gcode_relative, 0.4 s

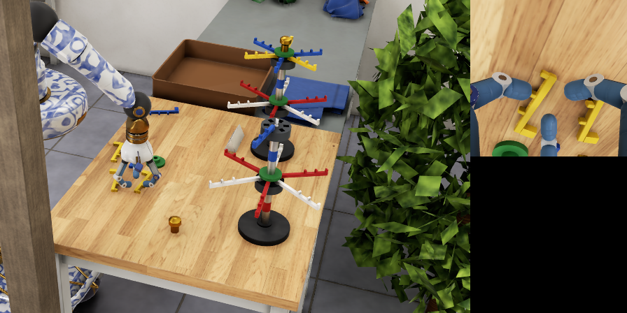R 472 -121 22, -1 -1 -100, -100 7 1, 38, tips 0 -27 133, 23 13 133, -23 14 133. Base. Camera 1071 -1540 1132, -19 82 -55, 96 27 7

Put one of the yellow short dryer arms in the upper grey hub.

G91 G1 X-0.3 Y0.3 Z-18.0 A0.0 B0.0 C0.0 S26.7
M100 (thumb) 0.0 5.2 -3.0
M100 (index) -6.9 -3.3 -4.0
M100 (middle) 6.5 -3.6 -3.5
